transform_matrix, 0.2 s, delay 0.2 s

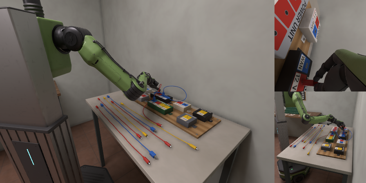R 518 -530 893, 19 -76 -62, 97 23 2, 0, tips 16 39 124, 24 54 127, 7 45 63, -10 43 56. Base. Camera -501 -531 1258, 92 17 -36, 17 -99 -2
matrix: -0.127 0.973 0.194 0.518 0.608 0.231 -0.760 -0.530 -0.784 0.021 -0.621 0.893; gripper: 0.000; thumb: 0.016 0.039 0.124; index: 0.024 0.054 0.127; middle: 0.007 0.045 0.063; ring: -0.010 0.043 0.056
base: 0.000 0.000 0.000

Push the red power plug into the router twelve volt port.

matrix: -0.144 0.973 0.181 0.509 0.613 0.231 -0.756 -0.536 -0.777 0.002 -0.629 0.875; thumb: 0.016 0.048 0.122; index: 0.018 0.045 0.123; middle: 0.007 0.044 0.066; ring: -0.010 0.042 0.059
base: 0.000 0.000 0.001
